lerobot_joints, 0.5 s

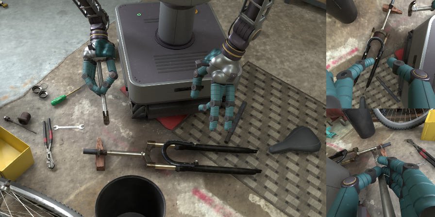R joints 88 117 -17 66 115 77 -92, 221 -393 180, 85 -7 -53, -24 -93 -26, 0, tips 0 -10 230, 37 2 231, 0 13 234, -37 14 236. L joints -9 93 -18 101 132 26 -114, 491 -17 352, 7 -37 -93, -98 -17 0, 40, tips 0 36 232, 37 -164 206, 0 -33 235, -37 -164 206. Torso joints 16. Camera 1372 -421 1402, -62 18 -76, 20 98 7
{"right_j1.pos": 87.5, "right_j2.pos": 117.4, "right_j3.pos": -16.5, "right_j4.pos": 66.3, "right_j5.pos": 115.2, "right_j6.pos": 77.2, "right_j7.pos": -92.5, "right_grip.pos": 0, "right_thumb_x.pos": 0.0, "right_thumb_y.pos": -10.1, "right_thumb_z.pos": 229.6, "right_index_x.pos": 36.8, "right_index_y.pos": 2.0, "right_index_z.pos": 230.8, "right_middle_x.pos": 0.0, "right_middle_y.pos": 12.8, "right_middle_z.pos": 234.4, "right_ring_x.pos": -36.8, "right_ring_y.pos": 13.7, "right_ring_z.pos": 236.5, "left_j1.pos": -9.1, "left_j2.pos": 92.9, "left_j3.pos": -18.4, "left_j4.pos": 100.6, "left_j5.pos": 131.7, "left_j6.pos": 26.3, "left_j7.pos": -114.2, "left_grip.pos": 20, "left_thumb_x.pos": 0.0, "left_thumb_y.pos": 35.6, "left_thumb_z.pos": 231.8, "left_index_x.pos": 36.8, "left_index_y.pos": -164.0, "left_index_z.pos": 206.4, "left_middle_x.pos": 0.0, "left_middle_y.pos": -33.0, "left_middle_z.pos": 234.7, "left_ring_x.pos": -36.8, "left_ring_y.pos": -164.2, "left_ring_z.pos": 206.3, "t1.pos": 15.9}

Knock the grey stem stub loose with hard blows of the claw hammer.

{"right_j1.pos": 83.7, "right_j2.pos": 111.7, "right_j3.pos": -14.6, "right_j4.pos": 71.8, "right_j5.pos": 114.3, "right_j6.pos": 76.9, "right_j7.pos": -92.3, "right_grip.pos": 0, "right_thumb_x.pos": 0.0, "right_thumb_y.pos": 2.4, "right_thumb_z.pos": 223.6, "right_index_x.pos": 36.9, "right_index_y.pos": 2.7, "right_index_z.pos": 230.9, "right_middle_x.pos": 0.0, "right_middle_y.pos": 2.8, "right_middle_z.pos": 230.7, "right_ring_x.pos": -36.9, "right_ring_y.pos": -2.0, "right_ring_z.pos": 230.2, "left_j1.pos": -9.1, "left_j2.pos": 92.9, "left_j3.pos": -18.4, "left_j4.pos": 100.6, "left_j5.pos": 131.7, "left_j6.pos": 26.3, "left_j7.pos": -114.2, "left_grip.pos": 20, "left_thumb_x.pos": 0.0, "left_thumb_y.pos": 35.9, "left_thumb_z.pos": 231.7, "left_index_x.pos": 36.9, "left_index_y.pos": -164.5, "left_index_z.pos": 206.1, "left_middle_x.pos": 0.0, "left_middle_y.pos": -33.1, "left_middle_z.pos": 234.6, "left_ring_x.pos": -36.9, "left_ring_y.pos": -164.2, "left_ring_z.pos": 206.2, "t1.pos": 16.1}
